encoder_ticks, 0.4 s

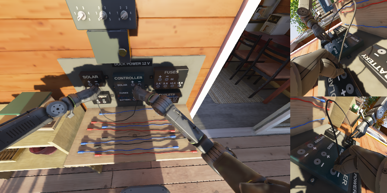R joints 29 20 -41 109 17 -39 -63, 587 3 245, 97 0 -24, 0 100 0, 0, tips 13 35 104, 17 47 105, 2 48 106, -8 33 55, -18 33 50. L joints 41 69 -56 109 99 -5 -110, 586 246 256, 97 -1 -24, 1 100 0, 0, tips 13 -34 105, 17 -45 105, 3 -45 104, -8 -34 54, -19 -34 48. Torso joints 687. Base. Camera 131 -3 654, 70 -4 -71, -6 -100 0
2380,2270,1580,3290,2238,1607,1330,0,13,35,104,17,47,105,2,48,106,-8,33,55,-18,33,50,2519,2836,1412,3285,3179,1989,792,0,13,-34,105,17,-45,105,3,-45,104,-8,-34,54,-19,-34,48,687,0,0,2048

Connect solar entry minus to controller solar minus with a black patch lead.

2409,2268,1575,3242,2263,1630,1321,0,10,34,104,17,44,105,3,39,102,-8,34,55,-18,33,50,2534,2796,1423,3235,3225,1957,738,0,11,-39,102,18,-45,105,3,-41,103,-8,-33,54,-19,-34,47,687,0,0,2048
